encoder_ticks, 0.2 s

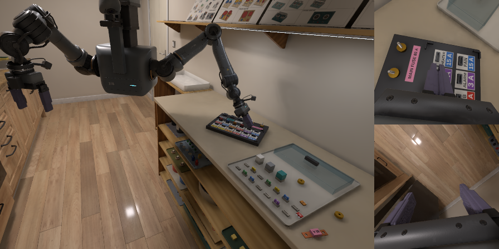R joints 136 5 -132 70 -75 54 145, 566 -113 279, 0 0 -100, 0 100 0, 94. L joints 34 140 -99 119 -3 -15 -42, 95 766 62, 28 58 -77, 90 -44 0, 4. Torso joints 600. Base. Camera 1123 503 572, -88 -9 -47, -13 99 5
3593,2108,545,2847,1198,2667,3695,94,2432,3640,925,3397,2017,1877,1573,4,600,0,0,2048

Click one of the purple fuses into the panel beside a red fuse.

3593,2108,544,2847,1198,2667,3695,94,2435,3629,916,3394,2023,1867,1569,0,600,0,0,2048
